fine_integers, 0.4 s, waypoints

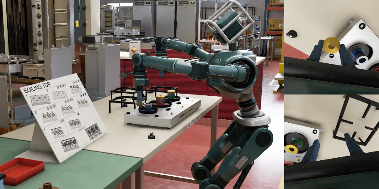R 385 -362 1009, -1 -1 -100, 0 -100 1, 65. L 556 265 959, 0 0 -100, -2 -100 0, 42. Base. Camera 659 2233 1362, -6 -98 -18, -100 6 0
38486,-36192,100929,31349,-34,-164,6517,55622,26451,95853,-31397,292,-48,4216,0,0,0

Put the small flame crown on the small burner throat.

38498,-36194,100924,31351,-34,-160,6517,51949,17182,96214,-31169,3913,19,3222,2,3,1
